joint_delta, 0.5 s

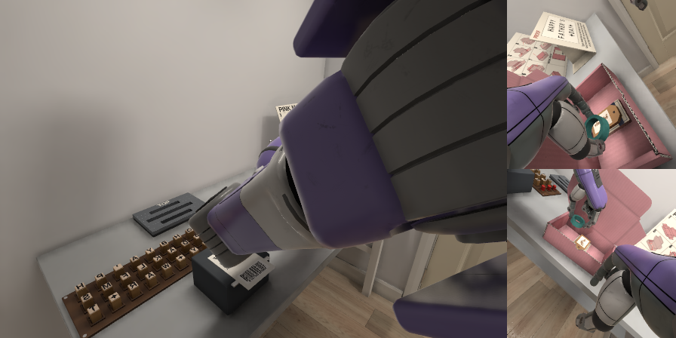R joints -8 80 15 128 72 -46 0, 380 -289 131, 0 -1 -100, 82 57 0, 32, tips 15 15 124, 15 79 126, 6 43 74, -10 40 66. L joints 69 12 -61 97 31 -74 7, 501 -83 101, 17 13 -98, -57 82 1, 21, tips 15 -22 124, 16 -72 125, 6 -45 62, -10 -43 55. Torso joints 461. Base. Camera -19 330 449, 85 -35 -39, -38 -92 1

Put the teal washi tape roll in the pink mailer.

R499499501500501500499501t500500500i500500500m500500500r500500500 L507427484294520640400485t501483496i502517496m500500500r500500500 B500500500
